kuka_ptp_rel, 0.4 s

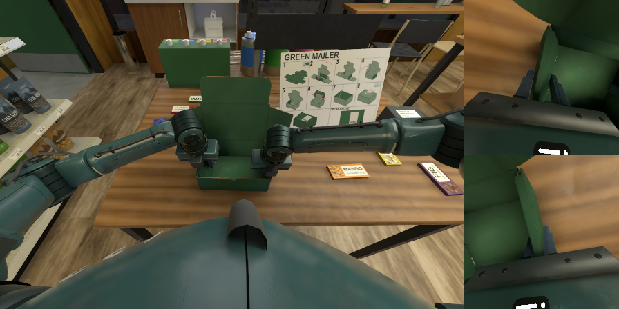R joints 81 29 -107 105 58 -69 84, 457 -87 21, 29 1 -96, 3 -100 0, 9. L joints 52 34 -67 109 49 -92 67, 451 114 47, 24 -3 -97, 2 -100 4, 33. Torso joints 353. Base. Head 3 50. Camera 105 4 516, 64 4 -77, 6 -100 0

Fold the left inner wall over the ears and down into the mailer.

R: PTP_REL {A1 -0.02, A2 0.01, A3 -0.01, A4 -0.07, A5 0.02, A6 0.07, A7 -0.06}
R: GRIP(0.0)
L: PTP_REL {A1 -0.19, A2 0.45, A3 -2.55, A4 0.27, A5 -4.93, A6 1.93, A7 1.34}
L: GRIP(9.8)
